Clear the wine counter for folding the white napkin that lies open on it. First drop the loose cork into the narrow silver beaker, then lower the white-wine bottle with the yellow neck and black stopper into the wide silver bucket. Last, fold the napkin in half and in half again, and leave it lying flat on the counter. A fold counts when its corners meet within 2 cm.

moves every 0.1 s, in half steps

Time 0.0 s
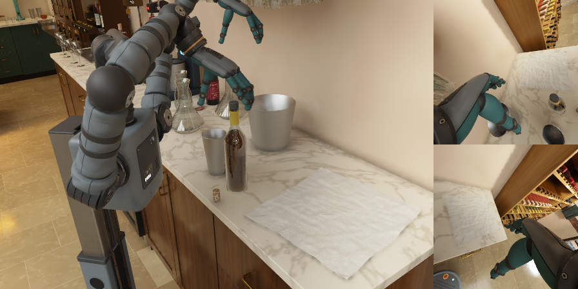C527 R500581456500600500597500478096t515488623i521606624m504606625r487607622l472604602e450553402 L514562542500600500402500522096t515512623i521394624m504394625r487393622l472396602e450564557

R496500498 L496498498
R496510503502498501500t500506501i500494501m500494500r500494500l500496502
R496524507504496502500t500511501i500489501m500488500r500488500l500491504
R496546516506492501500t500511501i500488501m500488500r500488500
R498568526508486502500t500512500i500488500m500488500r500488500l500496502
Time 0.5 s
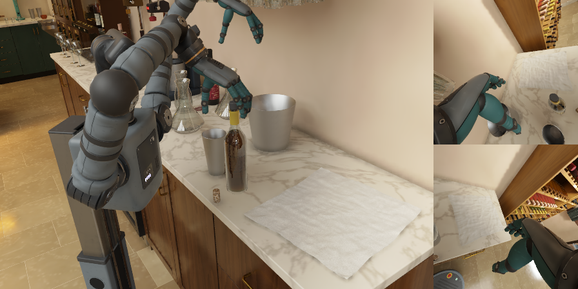C527 R500589460499600503598502483079t515500624i521593626m504594625r488594622l472596606e452554400 L514562542500600500402500522096t515512623i521394624m504394625r487393622l472396602e450564557

R497582532510484503500t500506500i500498500m500498500r500494500l501495503
R496588534510484503500t500516500i500493500m500496500r500495500l501493503e529520492 L496500498
R495592536509484505500t500503500i500498500m500497500r500498500l500492502e530520498
R497592537511482505500t500502500i500497500m500495500r500496500l500495501e538524501
R497590537512484504500t500500499m500499500
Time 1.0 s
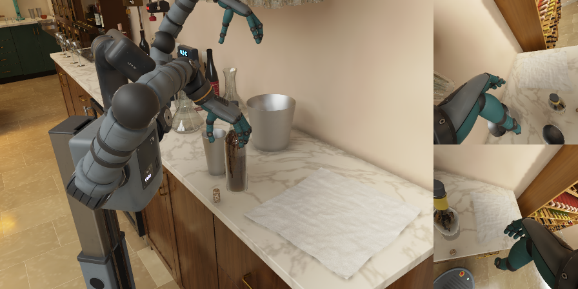C527 R500612469494599511600507498062t515510625i521587626m504588625r488587622l472587609e461560398 L514562542500600500402500522096t515512623i521394624m504394625r487393622l472396602e450564557

R495590536510484503500t501522497i500490499m500495499
R492590537510486503500t500499500i500498500m500497500
R491590538510488503500
R490588542510488503500
R486586545510490503500t500496500e541528543
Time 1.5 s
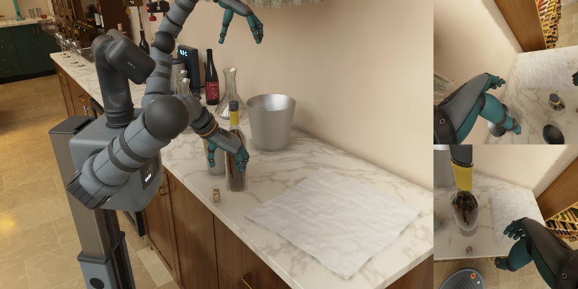C527 R498639482488597519599510513059t515510624i521584626m504584625r488585622l472587609e473568404 L514562542500600500402500522096t515512623i521394624m504394625r487393622l472396602e450564557

R482584547507494504500
R477580549505498503500e546548560
R474574550504502500500e555574555
R475570548504506500500e554592553
R477554540e541586543
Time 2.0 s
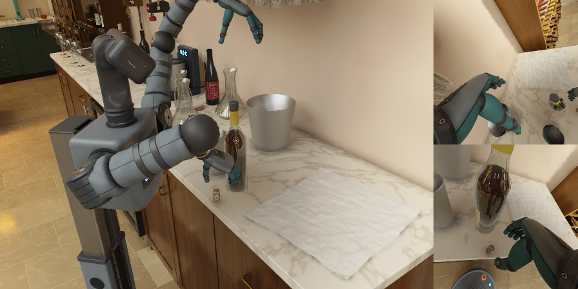C527 R492661496486596524598512513060t515510624i521584626m504584625r488585622l472587609e486584419 L514562542500600500402500522096t515512623i521394624m504394625r487393622l472396602e450564557

R482536527502504501500e526568529
R488520514e513544518
hold
R498500499
hold
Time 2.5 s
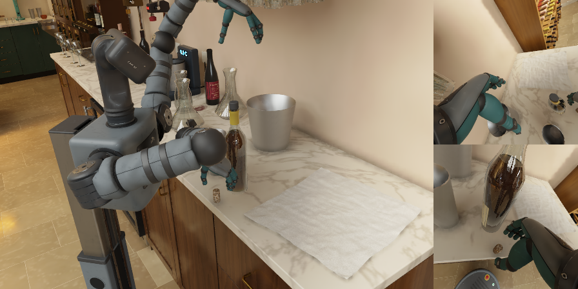C527 R490664500486596524599512512060t515510624i521584626m504584625r488585622l472587609e489594423 L514562542500600500402500522096t515512623i521394624m504394625r487393622l472396602e450564557

hold
hold
hold
R496498495
hold
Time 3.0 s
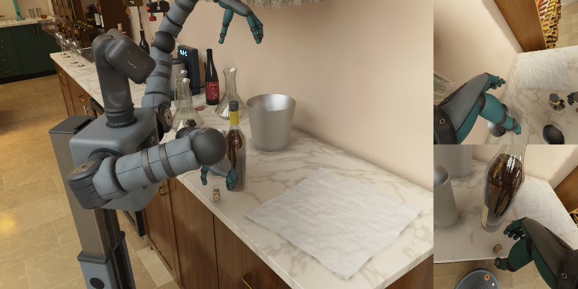C527 R490664499486596524599512512060t515510624i521584626m504584625r488585622l472587609e489594423 L514562542500600500402500522096t515512623i521394624m504394625r487393622l472396602e450564557

hold
R496502498t500501500m500499500
R497510501t500505500i500496500m500495500r500495500l500495500
R496520503e507528504
R496526503t500505500i500496500m500495500r500495500l500495500e510546503
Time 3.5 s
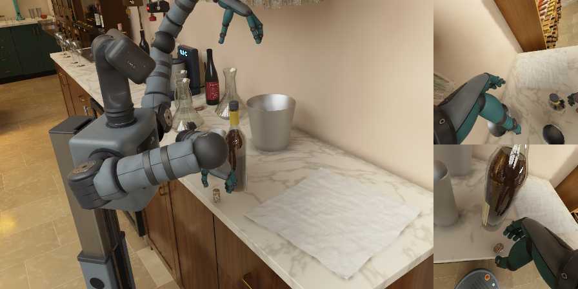C527 R490667500486596524599512512051t515514624i521581626m504580625r488581622l472582609e490597423 L514562542500600500402500522096t515512623i521394624m504394625r487393622l472396602e450564557

R496530503t500504500i500495500m500495500r500495500l500495500e510552503
R496534503t500504500i500495500m500495500r500495500l500495500e508552502
R495534504t500504500i500495500m500495500r500495500l500495500e505554503
R496528503t500504500i500494500m500495500r500495500l500495500e504546502
R497520501t500504500i500494500m500495500r500495500l500495500e503534504
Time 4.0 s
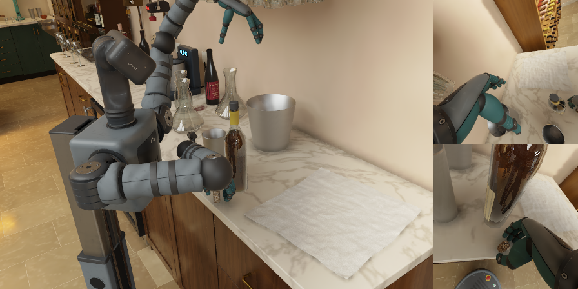C527 R490676501485596524599512512037t515520624i521573626m504572625r488573622l472574609e492610424 L514562542500600500402500522096t515512623i521394624m504394625r487393622l472396602e450564557

R496510500t500504500i500494500m500495500r500495500l500495500
Rt500504500i500493500m500495500r500495500l500495500
R496500498t500504500i500493500m500495500r500495500l500495500
Rt500504500i500493500m500495500r500495500l500495500
Rt500505500i500493500m500495500r500495500l500495500
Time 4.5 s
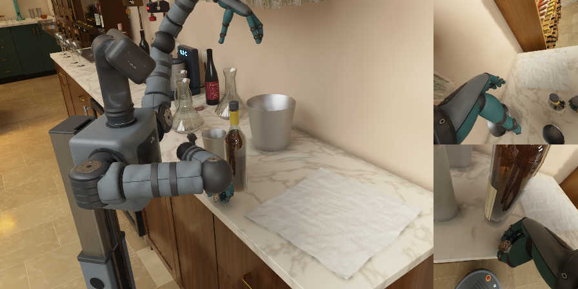C527 R489677501486596524599512512024t515525624i521563626m504565625r488566622l472567609e492613424 L514562542500600500402500522096t515512623i521394624m504394625r487393622l472396602e450564557

Rt500505500i500493500m500495500r500495500l500495500
Rt500505500i500493500m500495500r500495500l500495500
Rt500502500i500497499m500499500r500493500l500493500
Rt500508498i500496498m500499499r500493500
Rt501514496i499494497m500498498
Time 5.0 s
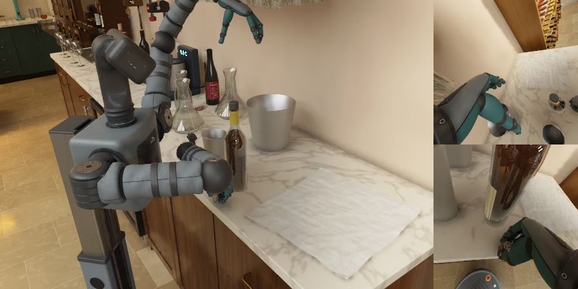C527 R489677501486596524599512512016t515529625i521558626m504561626r488555622l472557609e492612424 L514562542500600500402500522096t515512623i521394624m504394625r487393622l472396602e450564557

R498496499t501515495i499493497m500496498l501498500
R498480499t501513496i499492497e501506494
R498458499t500513497i500490497m500493498r500498500l500498500e500512491
R496434498501498498500e500508491
R494412499501494498500e501486494
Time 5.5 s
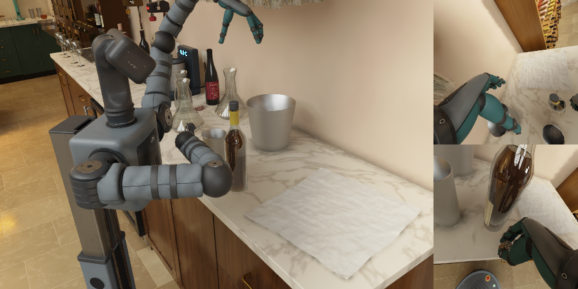C527 R489665501486596525599511513014t515530624i522557626m503561626r488552622l472554609e492614422 L514562542500600500402500522096t515512623i521394624m504394625r487393622l472396602e450564557

R485400503503486499500e498450495
R475400510507478499500e493412487
R466408514508470497500e486402484
R463414515511466497500e478408482
R464420517511464497500e474422480
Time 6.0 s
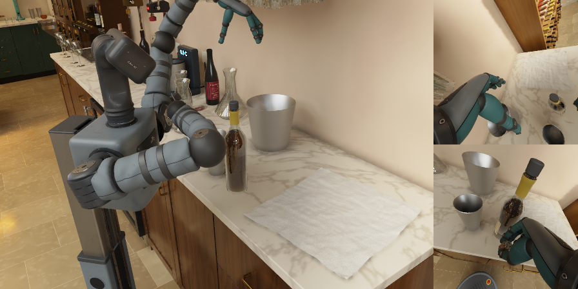C527 R482640505482595527592507538013t515530624i522556626m503561626r488552622l472554609e489592418 L514562542500600500402500522096t515512623i521394624m504394625r487393622l472396602e450564557

R468428519511466497500e474436484
R474436525511468492500e475446492
R482446531513468489500e477454497
R488458537514470485500e478460504
R495466540515472483500e479466510
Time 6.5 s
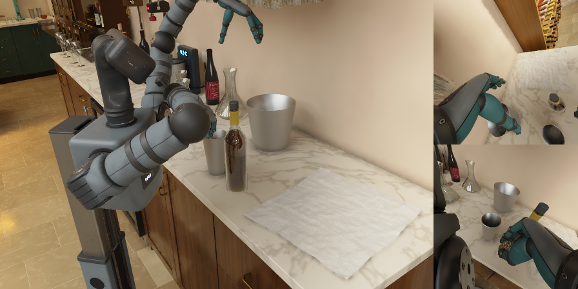C527 R477624514483593532576492564013t515530624i522556626m503561626r488552622l472554609e482577416 L514562542500600500402500522096t515512623i521394624m504394625r487393622l472396602e450564557

R502474544517474480500e486478515
R506484546518476478500e499498520
R509490548518478478500
R513496549519482476500
R516500551520482474500
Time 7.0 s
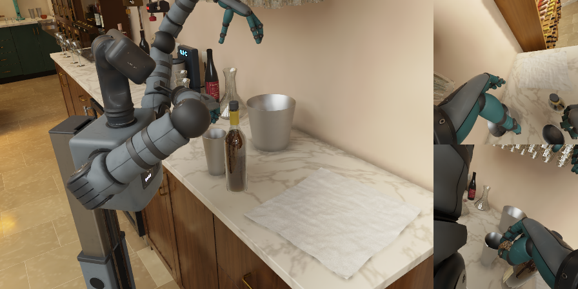C527 R481621528495589544556466575013t515530624i522556626m503561626r488552622l472554609e481577422 L514562542500600500402500522096t515512623i521394624m504394625r487393622l472396602e450564557

R519502550520482474500
R519502550517482475500
R517504549517482475500
R516510547519484476500t501514496i499492497m501493497
R516518542518486478500
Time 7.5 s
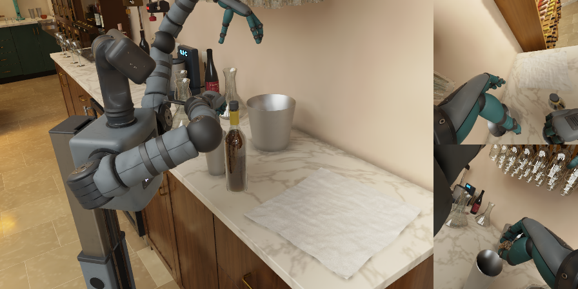C527 R487623543506581559533443575013t515530624i522556626m504561626r488552622l472554609e487589430 L514562542500600500402500522096t515512623i521394624m504394625r487393622l472396602e450564557

R511530531513490484500
R503542515507494490500e515580514
R500542504e512578508
R498534499e506562501
R496520498
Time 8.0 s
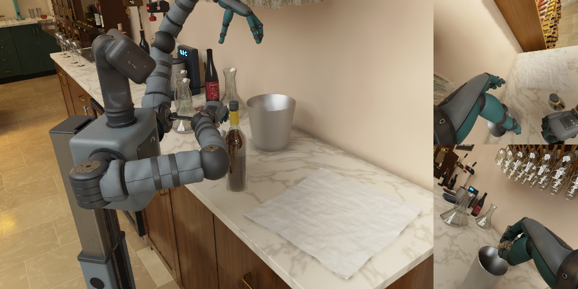C527 R489632547508577563526437574013t515530624i522556626m504561626r488552622l472554609e491609432 L514562542500600500402500522096t515512623i521394624m504394625r487393622l472396602e450564557

hold
hold
hold
R496510494t501510497i499494498m501494497e503518499
R494520490t500504499i500498499m500498499e501538494
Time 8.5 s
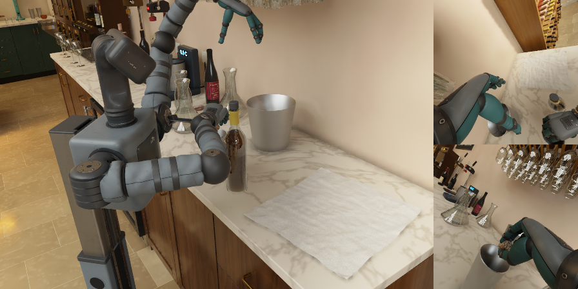C527 R488635547508577563526438574014t515530624i522556626m504561626r488552622l472554609e491612432 L514562542500600500402500522096t515512623i521394624m504394625r487393622l472396602e450564557

R495514493t500499500i500501500m500501500r500501500l500501500e500532496
R497504496t500499500i500501500m500502500r500502500l500502500e499510502
Rt500498500i500502500m500502500r500503500l500503500e500498500
Rt500498500i500502500m500502500r500503500l500503500
Rt500495500i500507500m500505500r500507500l500507500
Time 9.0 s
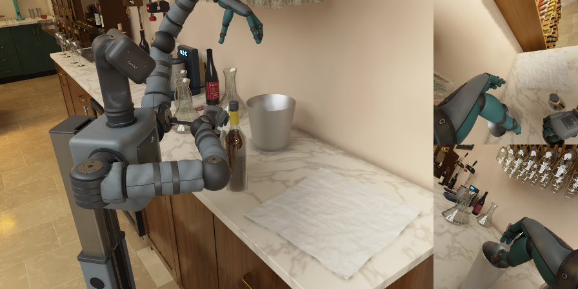C527 R488636546508577563526437574020t515527625i522559626m504564626r488556622l472558609e491616432 L514562542500600500402500522096t515512623i521394624m504394625r487393622l472396602e450564557

Rt500491500i500514500m500509500r500513500l500515500
Rt500495500i499512500l500512500
Rr500511500l500510500
Rr500507500l501505500
hold
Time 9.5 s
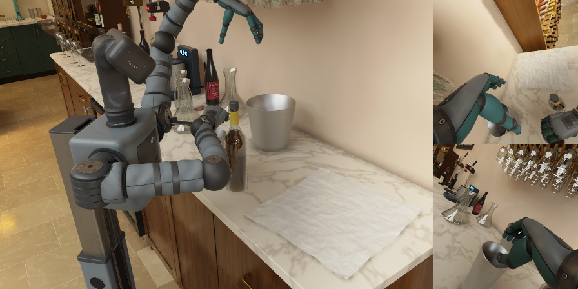C527 R488636546508577563526437574037t515521624i521573626m504573626r488572622l472574609e491616432 L514562542500600500402500522096t515512623i521394624m504394625r487393622l472396602e450564557

hold
hold
R496496498t500501500i500499500m500499500 L497500496r500501500
R496482498t500495500i500505500m500505500r500505500l500506500 L499506497497502501500t500494501i500506501m500506500r500506500l500504502
R495464497t500494500i500506500r500506500 L502514496491504504500t500489501i500511501m500512500r500512500l500509504
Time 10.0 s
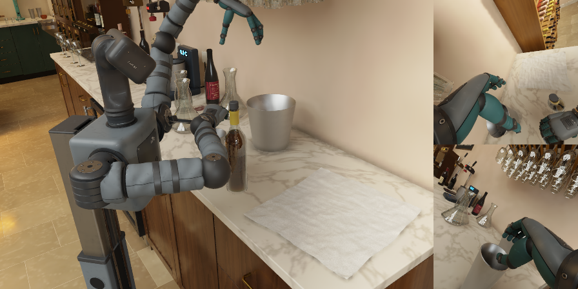C527 R488633546508577563526438574041t515519625i521575626m504575626r488576622l473578610e491614432 L514563542499600498403499523095t515508624i521399625m504398625r487398622l472399604e450564558

R491452486495504504500t500495500l500505500 L505526496482506509500t500488501i500512501m500512500r500512500
R487450473488510510500 L509536496475508510500t500494500i500504500m500501500r500506500l500504502
R482464461482516513500e489408486 L512544495471508512500t500484501i500507501m500503500r500505500l501505502
R476480454478518516500e479394485 L513546493470508514500t500498500i500501500r500502500l501504502
R474486450477520518500e469394486 L513548493469510513500t500499500i500503500m500505500r500503500
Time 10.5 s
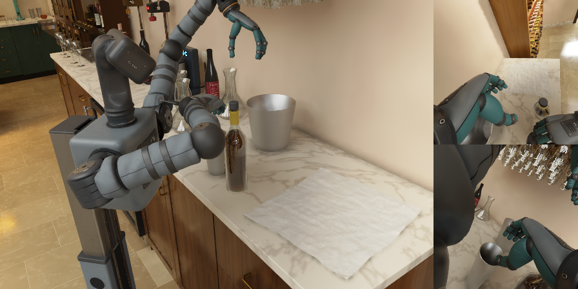C527 R485625538506585552540450577048t515515625i521578626m504578626r488579622l473581610e488593428 L517573540488596476405496530069t515492625i521410626m504407625r488408622l473407608e455572564

R475486449477520518500e457396487 L513548493469510513500t500497500i500500499m500501500
R476488450476520517500e447400489 L513548493470510514500t501474497i500511500m500506500
R479490449476520517500e445412489 L513548493470510514500t500502500i500500499m500502500
R485490447478520516500e455438486 L510548494469510513500i500498500
R489494447480520517500e472464485 L508548493469508513500
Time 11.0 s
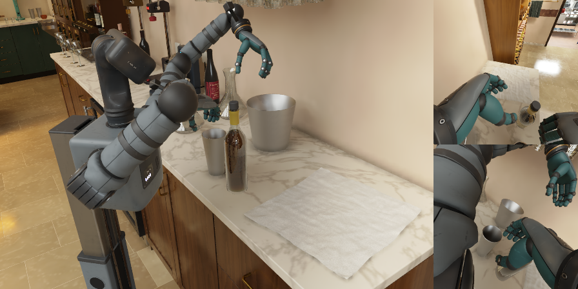C527 R479622522499595530563477574048t515515625i521578626m504578626r488579622l473581610e475569424 L521587538471581449410494542067t515493625i521411625m504411625r488410622l473408608e461585570

R494500445480522517500e485482486 L508548493469508513500
R502504445479522514500e492490485 L505546494469506513500
R511510445482522513500e495494484 L501544494469506513500
R519516442483524511500e498498483 L496544494469504513500
R531522440485526508500 L491542495469502513500
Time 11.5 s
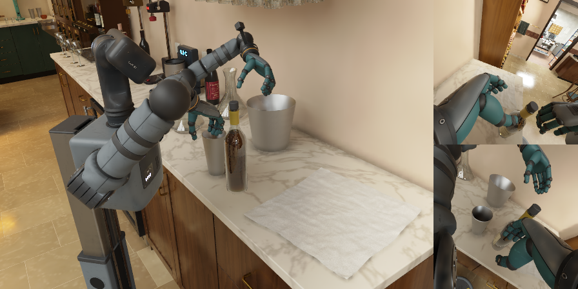C527 R482624508492598516579497562048t515515625i521578626m504578626r488579622l473581610e472565418 L522598536459560431412496548070t515496625i521411626m504410625r488410622l473408608e464601574

R543528439487526507500 L487540495468502515500
R554534438489526503500 L483538494468502515500
R564540436490528502500 L480536494470500514500
R563540438492528503500 L478532495471498512500
R558536444493524501500 L478530495473498513500
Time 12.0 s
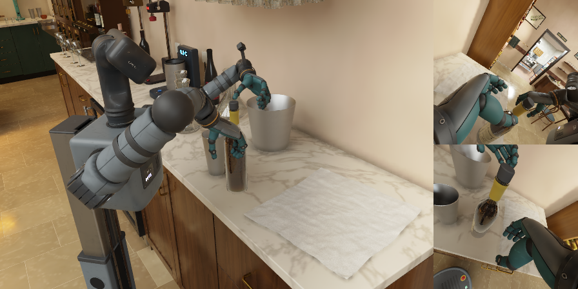C527 R499635489490599508593506537048t515515625i521578626m504578626r488579622l473581610e474568410 L518608534453527416413500549070t515496625i521411626m504410625r488410622l473408608e464627574

R543528457494518499500e505508494 L482524495479500510500
R527518473496512500500e504504502 L487514495487500507500
R512508486498506499500 L492506498494500504500
hold
hold
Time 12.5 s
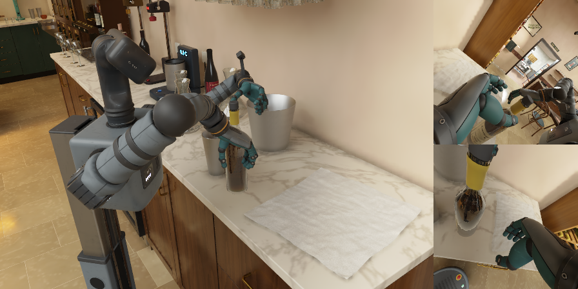C527 R505639484491599506595507530048t515515625i521578626m504578626r488579622l473581610e475569409 L516611534452517414413500549070t515496625i521411626m504410625r488410622l473408608e462636572

hold
hold
L495498497
R496498500 L493498496
L494498495
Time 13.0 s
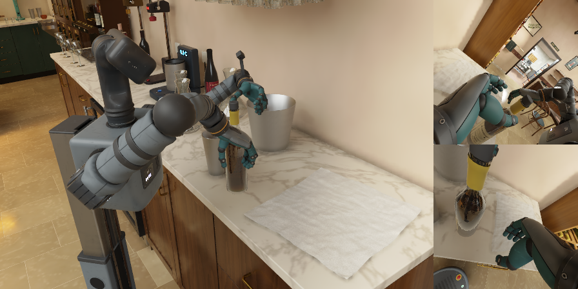C527 R505638484491599506595507530048t515515625i521578626m504578626r488579622l473581610e475569409 L516611534452518414413500549070t515496625i521411626m504410625r488410622l473408608e462636572

hold
hold
L490500488i500501500m500502500r500502500l500504501
L484502478t500498500i500504500m500505500r500505500l500507501
L481506472m500505500r500505500l500507501
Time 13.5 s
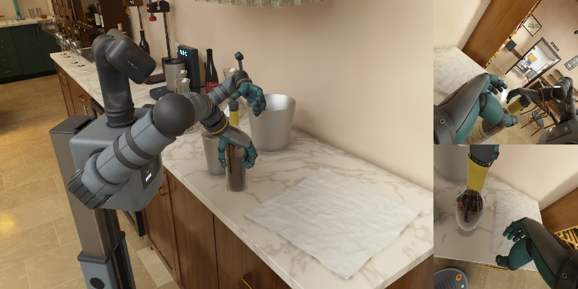C527 R505638484491599506595507530048t515515625i521578626m504578626r488579622l473581610e475569409 L514611532452518414413500549068t515495625i521412626m504413625r488412622l473413609e461638571

L480506469i500504500m500505500r500505500l500505500
L479506467t500498500i500504500m500505500r500505500l500504500
L479506467i500504500m500505500r500505500l500504500
L479506467t500497500i500504500m500505500r500505500l500504500
L481506468i500505500m500505500r500505500l500504500
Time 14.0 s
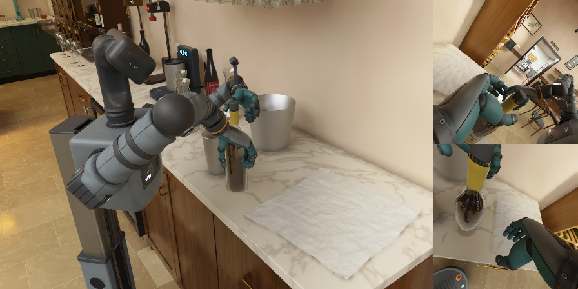C527 R505638484491599506595507530048t515515625i521578626m504578626r488579622l473581610e475569409 L509613522452518414413500549056t515492625i521419626m504421625r488421622l473421609e458644569

L482504473t500497500i500505500m500505500r500505500l500504500
L486502479500502500500t500497500i500505500m500505500r500505500l500504500
L490502488t500496500i500505500m500505500r500505500l500504500
Lt500496500i500506500m500505500r500505500l500504500
Lt500495500i500506500m500505500r500505500l500504500
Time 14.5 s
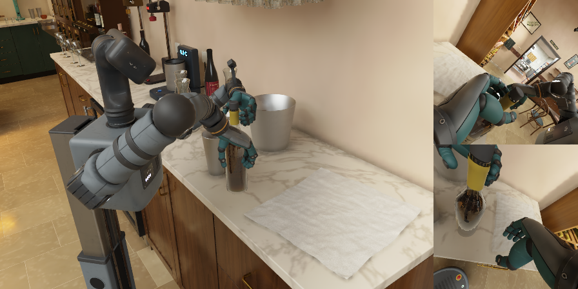C527 R505638484491599506595507530048t515515625i521578626m504578626r488579622l473581610e475569409 L507614519451518414413500549043t515487625i521428626m504430625r488429622l473428609e456647567

Lt500494500i500506500m500505500r500505500l500504500
L497498496t500494500i500506500m500505500r500505500l500505500
Lt500493500i500506500m500501500r500505500l500505500
Lt500493500i500500499r500505500l500505500
Lt500493500r500505500l500505500
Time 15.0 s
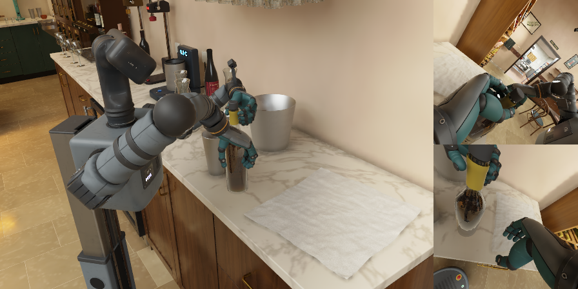C527 R505638484491599506595507530048t515515625i521578626m504578626r488579622l473581610e475569409 L507614518451518414413500549029t515478625i521434626m504433626r488436622l472435609e457647567

Lt500493500r500501500l500505500
Lt500493500r500500499l500506500
Lt500491498i500503500m500503499r500503499l500498500
Lt502478492i500511497m500507497r500505498
L495496497t504466485i499518495m500511496r501506498
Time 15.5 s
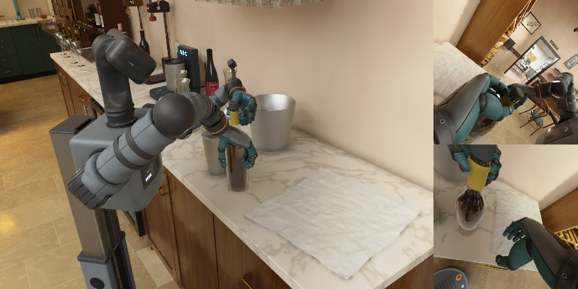C527 R505638484491599506595507530048t515515625i521578626m504578626r488579622l473581610e475569409 L507614519451518414413500549023t515471625i521433625m504433625r487435622l472437609e457647567

L495482497t504464483i499519494m500512496r501507498
L496462498t504464483i499520493m500513496l500501500
L497438501498496499500t506465484r501508497e511464517
L498424504498494499500i500521493r501509497e512456520
L500414509498488499500e513454518
